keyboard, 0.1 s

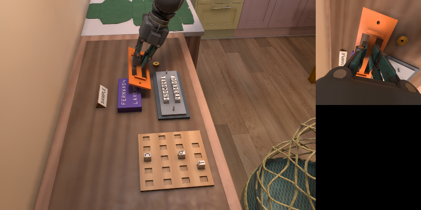R -57 483 715, -40 92 -5, 91 40 9, 16. Camera 555, 1 70 71, 100 -1 0

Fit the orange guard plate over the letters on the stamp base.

> a14 w13 l3 x7
